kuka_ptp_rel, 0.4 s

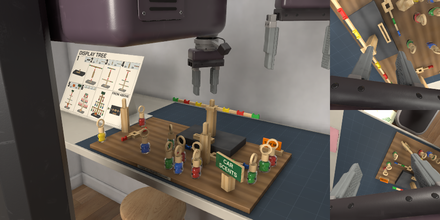R joints 23 -1 50 118 0 13 -57, 274 -276 341, 0 0 -100, -56 83 0, 94. L joints -25 54 26 80 -2 20 79, 437 16 208, 1 0 -100, -80 60 -1, 44. Torso joints 980. Base. Camera -295 -415 432, 74 59 -32, 62 -78 -1

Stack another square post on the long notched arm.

R: PTP_REL {A1 -0.07, A2 0.02, A3 0.00, A4 -0.03, A5 -0.05, A6 0.01, A7 0.12}
L: PTP_REL {A1 -7.46, A2 0.01, A3 3.23, A4 2.76, A5 -0.56, A6 -5.75, A7 -19.22}
